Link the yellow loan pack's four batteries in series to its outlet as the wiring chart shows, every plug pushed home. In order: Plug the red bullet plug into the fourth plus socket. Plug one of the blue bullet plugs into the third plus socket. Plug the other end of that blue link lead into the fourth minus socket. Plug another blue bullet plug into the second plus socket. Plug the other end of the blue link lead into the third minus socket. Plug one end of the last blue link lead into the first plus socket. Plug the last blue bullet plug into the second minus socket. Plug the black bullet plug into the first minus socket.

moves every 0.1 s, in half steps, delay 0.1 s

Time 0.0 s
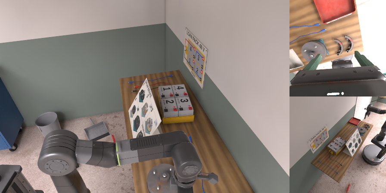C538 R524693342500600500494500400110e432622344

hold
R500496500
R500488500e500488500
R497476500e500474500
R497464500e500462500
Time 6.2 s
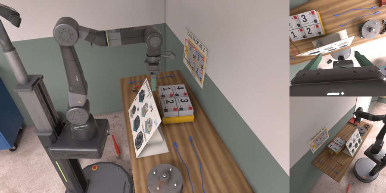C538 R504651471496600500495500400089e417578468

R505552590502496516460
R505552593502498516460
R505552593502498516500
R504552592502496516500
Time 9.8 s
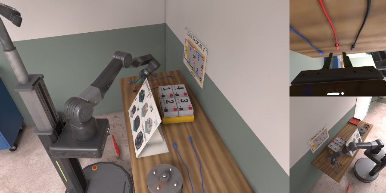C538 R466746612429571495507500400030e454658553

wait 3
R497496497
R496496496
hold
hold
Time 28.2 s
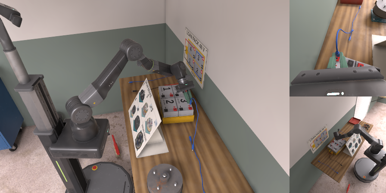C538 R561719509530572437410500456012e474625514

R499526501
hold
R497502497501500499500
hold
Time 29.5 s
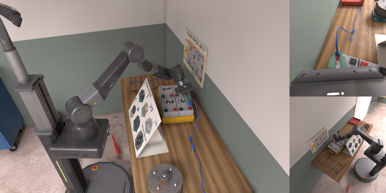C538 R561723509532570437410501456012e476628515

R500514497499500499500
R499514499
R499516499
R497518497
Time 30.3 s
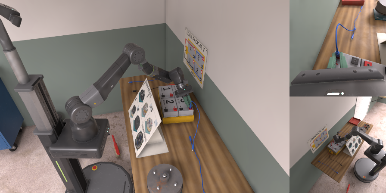C538 R561727509533569435410501456012e477631516

R497506497503500503500
R497500497
R497498497
hold
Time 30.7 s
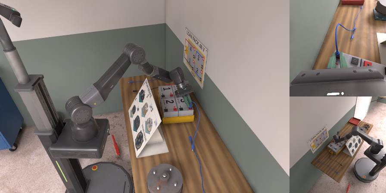C538 R561727509532570436410501456012e477631516

hold
R497498497500500500513
hold
R497500497
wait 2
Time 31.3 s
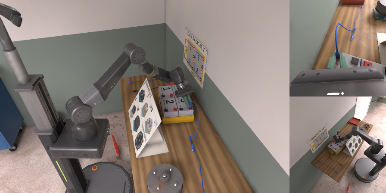C538 R561727509532570436410501456025e477631516

hold
hold
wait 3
R494488503
R490474513
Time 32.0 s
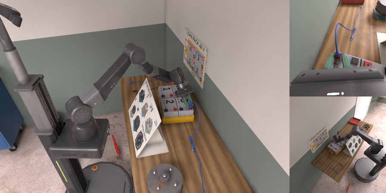C538 R561727509532570436410501456025e477630516

R481454526501500501500
R471436536503502503500
R458444521510506507500
R444472486517512514500
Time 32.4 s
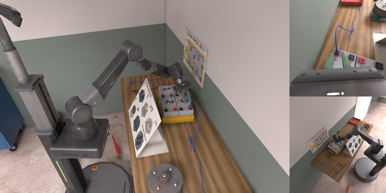C538 R557717515530571437410500457025e471623517

R445498448523516519500
R458510422525518518500
R475510407524518515500
R490506400522518512500
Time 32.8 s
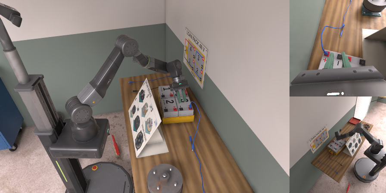C538 R547717503514584447406495467025e469614506

R499504397520516511505
R501508397520516508500
R499510397521516506500
R500516398520516505500
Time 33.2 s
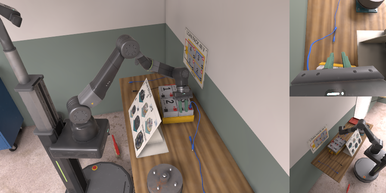C538 R547719482502592460403493478025e473610491

R501524400519514507500
R506534404517514505500
R513540408518514504500
R520546415520512499500
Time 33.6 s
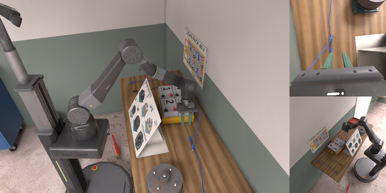C538 R549726458494597475401491488030e479613477

R529550423518512498500
R533550433518510498500
R531552452517508497500
R519554474511506497500
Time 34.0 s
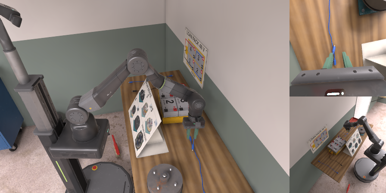C538 R555736445494599488400493494030e487622466

R508548494
R501538501501500499500
R497524503
hold
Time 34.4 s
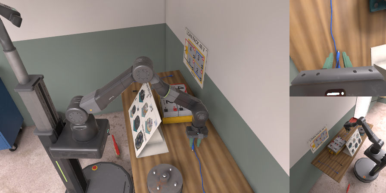C538 R557746443494600492400494496030e491628464

hold
R499498501
hold
hold
hold
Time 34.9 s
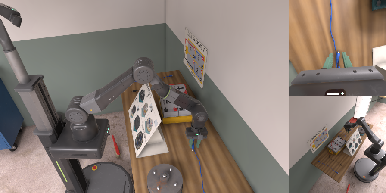C538 R557746444495600492400494496030e491628464

hold
hold
hold
R499498501
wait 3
R499508504
R499516510
R498520514501500499500
R496518513
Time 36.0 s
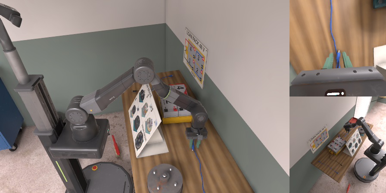C538 R557749445495600492400494496030e492629466

R496514510
R496512507
R499508504
R499504501
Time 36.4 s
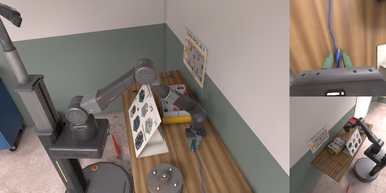C538 R556752447495600492400495496030e493631466

R499500501
R497500500500500500470
hold
hold
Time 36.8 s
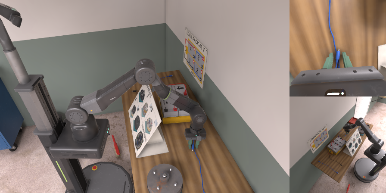C538 R556753447495600492400495496016e493631466

hold
hold
R499498501
hold
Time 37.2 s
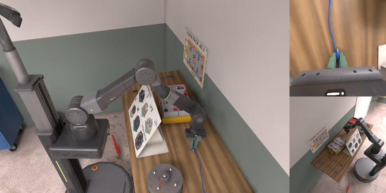C538 R557753447495600492400495496011e493631466

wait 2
R500474497499494501500
R501452499496486504500
R505444510492474509500
R505450521489460512500
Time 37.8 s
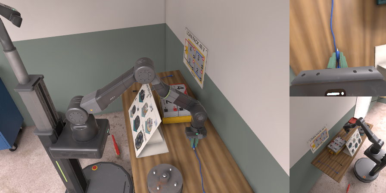C538 R557746447494599490401493489011e491628468

R507458531486452515500
R508462535485450516500
R511466538483450515500
R510466539483450515500
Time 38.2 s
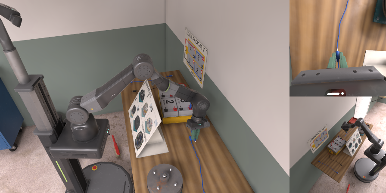C538 R559737455489596475415478453011e490628476

R510464542485448516500
R512460542485448516500
R515458545485450516500
R514456546483450515500
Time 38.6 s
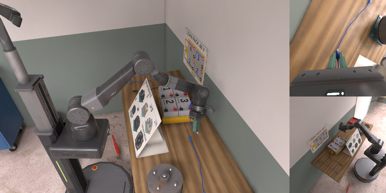C538 R562730463490592462438464431011e489628485

R514456546483450515500
R513456548485450516500
R513460548484450517500
R511462549482450519500
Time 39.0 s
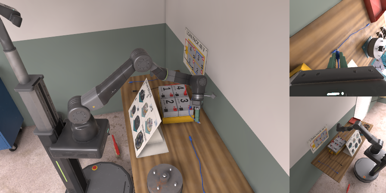C538 R566720475497585447476448418011e486628494

R507464551482452519500
R504464551479452519500
R501466551479452519500
R499470554479454522500
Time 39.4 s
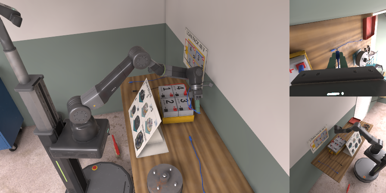C538 R567713485506577437509437423012e483628502

R493470554479454522500
R489472555479454522500
R483474556479454525500
R482478557479456525500
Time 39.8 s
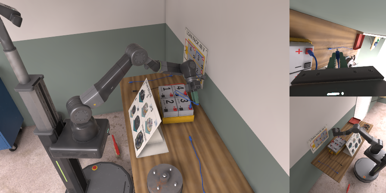C538 R566707497517569429544431443012e478627510

R479482557478456523500
R476488557477456525500
R472496559477458528500
R472504559477458528500
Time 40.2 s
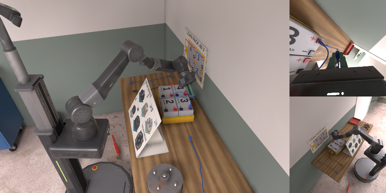C538 R561704512530560425574436478012e473626517

R470512557478458526500
R469514559478458526500
R470516557477458528500
R472518556477458528500
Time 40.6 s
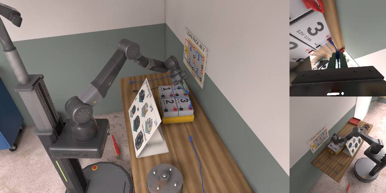C538 R555707523540555426586450510012e467626525

R472516553477458528500
R470512552478458526500
R473510549478460526500
R476512546479462525500
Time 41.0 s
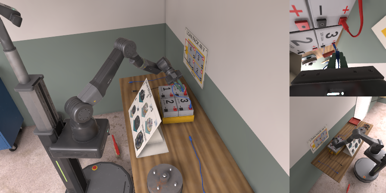C538 R549711537553551432584475547012e462626530

R478516540479466522500
R480520536482470519500
R484528529486474515500
R486534520489480512500
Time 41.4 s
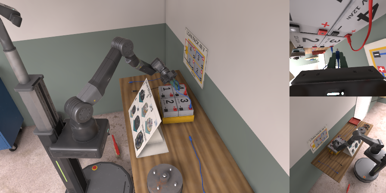C538 R545716545561551439573495568012e459627534

R490534510493488507500
R495528506497494503500
R497516500
hold
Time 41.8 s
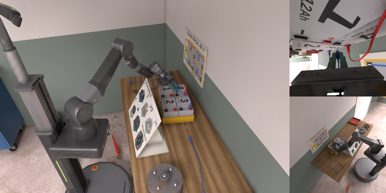C538 R544722547562550440569500572012e460630536

R497498497
hold
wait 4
R498496496
hold
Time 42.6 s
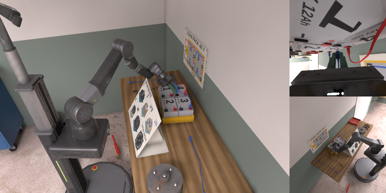C538 R544722547562550440569500572012e460630536

hold
hold
R499502499
R500506497500500503500
R500510497
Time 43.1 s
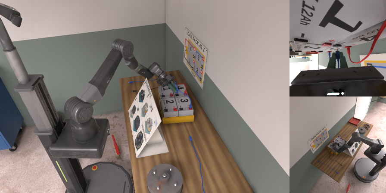C538 R544723546562551440569500572012e460631536

R499514499500500500500
R499516499
R499516499
R499518499
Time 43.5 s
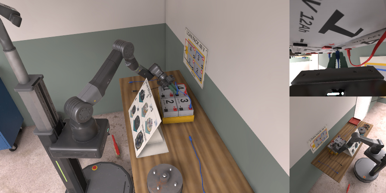C538 R544725546562550440569500572012e461633537

R497520497
hold
hold
R498504496
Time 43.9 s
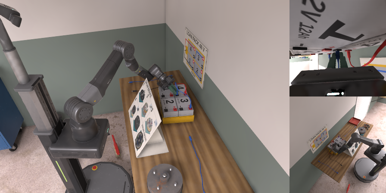C538 R544726546563550440569500572012e461634537

R498498496
hold
hold
hold
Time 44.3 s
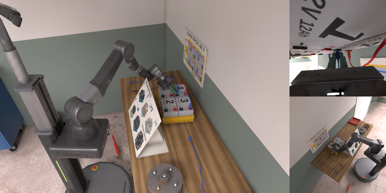C538 R544726546562551440569500572012e461633536

R497498497500500500513
hold
hold
hold
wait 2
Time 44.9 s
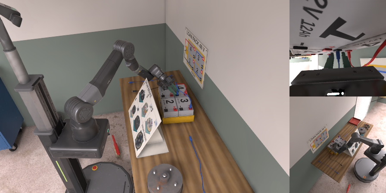C538 R544726546562551440569500572025e461633536

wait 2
R499498499
hold
R497496500
R489484509
R475468518501502499500
R455452521504512498500
R442444512508524497500
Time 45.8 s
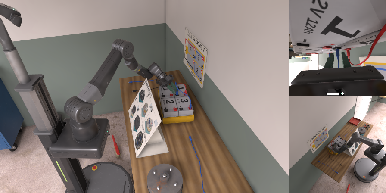C538 R540721550560551439572499570025e457629537

R444458480514538494500
R450480448518552492500
R457496429520560491500
R460502426520564491500
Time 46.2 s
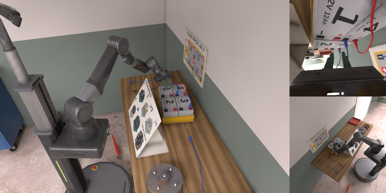C538 R530715543544556430588489546025e454624535

R463506426517564491500
R465506429515564492505
R468506432514564491500
R474504431515564490500
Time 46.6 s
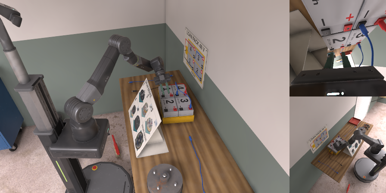C538 R522716527509564424598479494030e459622529

R483502431517562491500
R490502432517562491500
R497502434515562492500
R503502439515562492500
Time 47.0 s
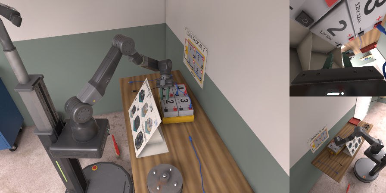C538 R520717515484572433585476454030e466619518

R505502442515562492500
R507504446514562494500
R510506449513562495500
R511508456513558495500
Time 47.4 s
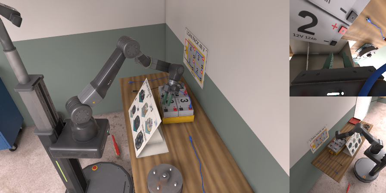C538 R521718503461580454554479419030e474618505

R506504473508538497500
R501500490
hold
hold
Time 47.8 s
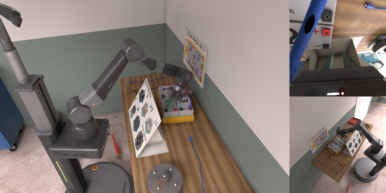C538 R523719498454582467534482408030e476618500

hold
hold
R505506480504526498500
R515512464510552498500
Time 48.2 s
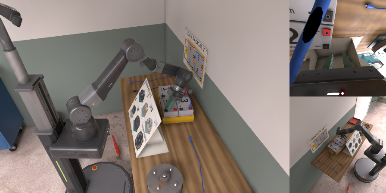C538 R524720496450583475522484404030e477618499

R523518453513564498500
R526520458513564498500
R526522461511564497500
R530524460511562497500
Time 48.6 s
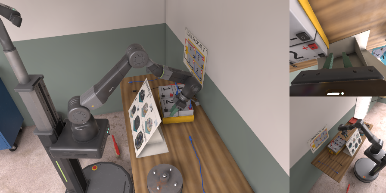C538 R530725487447585507475493403030e484621485

R534524458511562500500
R538524456511564503500
R540524458511564503500
R543524458513564501500
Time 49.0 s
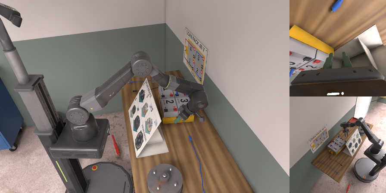C538 R539731478457582537434499425030e490626470

R541520459513562501500
R541516459513562504500
R540514464513560504500
R540514466511556503500
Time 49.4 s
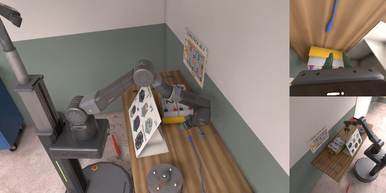C538 R547734471474577558410502457030e492630456

R536516471510550504500
R530520477510544504500
R525530485509536503500
R520536491506528503500
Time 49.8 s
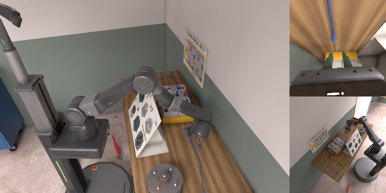C538 R554739466493572569401501489030e493633448

R510536498504516501500
R503530503501508499500
R499518504
hold
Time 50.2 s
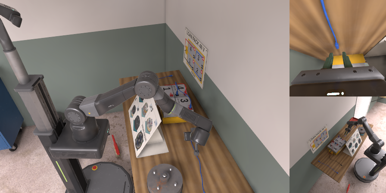C538 R556746466498571571400501497030e494637447

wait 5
R499500501
hold
hold
R499498501
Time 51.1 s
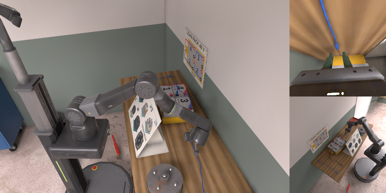C538 R556746466498571571400501497030e495637447

hold
R499500501
R499508501501496501500
R497516503501492501500
R499522504500492500500
R499520504
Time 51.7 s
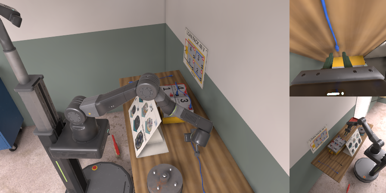C538 R556749466495570571400500493030e496641447

R499518501500498500500
R499514499
R500508500
R499504501
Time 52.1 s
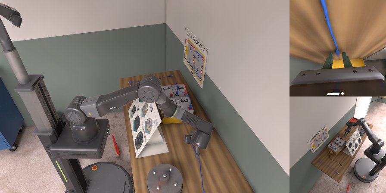C538 R556753466494570571400500492030e497643447

hold
R497500500
R497500500500500500470
hold
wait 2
